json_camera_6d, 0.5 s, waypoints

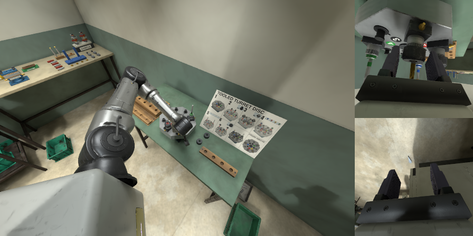R 261 567 19, 0 62 78, 80 47 -38, 61. L 8 55 753, -11 7 99, -98 16 -12, 53. Base. Head 75 52. Camera 768, 0 -62 -78
{"right": {"position": [0.261, 0.567, 0.019], "rotation": [0.606, -0.623, 0.495, 0.796, 0.474, -0.377], "gripper": 0.061}, "left": {"position": [0.008, 0.055, 0.753], "rotation": [0.168, 0.985, -0.051, -0.979, 0.160, -0.123], "gripper": 0.053}, "base": [0.000, 0.000, 0.000], "head": [1.315, 0.899]}

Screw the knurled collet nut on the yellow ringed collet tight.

{"right": {"position": [0.261, 0.567, 0.019], "rotation": [0.606, -0.623, 0.494, 0.796, 0.474, -0.377], "gripper": 0.061}, "left": {"position": [0.010, 0.052, 0.753], "rotation": [0.792, 0.525, 0.312, -0.264, 0.755, -0.601], "gripper": 0.053}, "base": [0.000, 0.000, 0.000], "head": [1.315, 0.899]}
